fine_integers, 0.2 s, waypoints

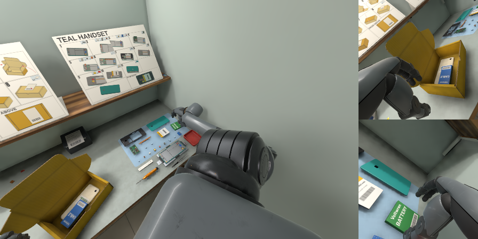R 379 -641 854, 16 -9 -98, 86 -48 18, 76, tips 17 1 123, 28 93 125, 6 93 124, -13 40 66. L 503 133 938, 16 -17 -97, -66 71 -24, 52, tips 17 -12 124, 27 -81 125, 6 -81 125, -13 -40 66. Base. Head -64 44. Camera 87 -74 1482, 32 -64 -70, -90 -45 0
37920,-64107,85389,25715,15004,1323,7580,1658,51,12350,2775,9265,12510,560,9298,12449,-1312,4035,6636,50318,13257,93827,-11119,28214,-3394,5212,1667,-1224,12357,2663,-8072,12463,560,-8099,12468,-1312,-4040,6641,0,0,0,-11096,7716

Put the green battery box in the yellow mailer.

37831,-64724,84045,25683,14975,1307,7604,1668,40,12347,2767,9284,12507,560,9331,12449,-1286,4056,6684,50300,13275,93822,-11121,28215,-3394,5190,1657,-1215,12357,2692,-8070,12462,560,-8084,12466,-1327,-4071,6615,1,-1,1,-11077,7717
